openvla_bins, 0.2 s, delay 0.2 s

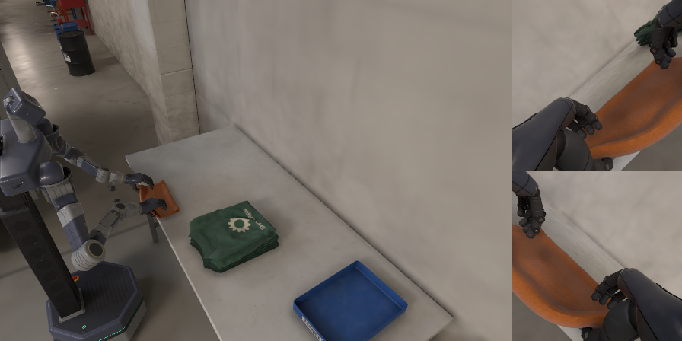R -501 208 1771, 32 53 79, 61 -75 25, 40, tips 15 19 124, 21 74 125, 4 75 125, -13 74 122, -27 76 109. L -602 108 1908, 44 65 62, -85 52 7, 41, tips 15 -17 124, 21 -74 126, 4 -74 125, -13 -74 121, -28 -76 109. Base. Camera 1231, -1 -81 -59

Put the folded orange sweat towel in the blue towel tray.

126 129 127 131 130 126 71 128 126 129 128 126 128 128 124 128 128 127 128 128 126 128 126 129 128 129 130 125 76 128 126 128 128 130 128 128 130 128 128 130 128 128 130 128 128 128 128
